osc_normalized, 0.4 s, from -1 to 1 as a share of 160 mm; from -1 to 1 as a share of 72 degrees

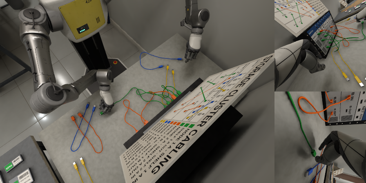R 500 -241 37, 0 -71 -71, 100 1 -1, 14, tips 15 29 134, 17 72 136, 7 48 80, -11 43 71. L 623 348 192, 14 -21 -97, -66 71 -25, 11, tips 15 -31 134, 16 -70 135, 7 -47 80, -11 -43 71. Base. Camera 830 -220 941, -29 24 -93, 65 76 -1

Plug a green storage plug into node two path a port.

[-0.002, -0.029, -0.136, -0.003, -0.005, 0.008, 0.72, 0.000, 0.000, 0.000, 0.000, 0.000, 0.000, 0.000, 0.000, 0.000, 0.000, 0.000, 0.000, 0.000, 0.000, 0.000, 0.000, 0.000, 0.000, 0.78, 0.000, 0.000, 0.000, 0.000, 0.000, 0.000, 0.000, 0.000, 0.000, 0.000, 0.000, 0.000, 0.000, 0.000, 0.000]
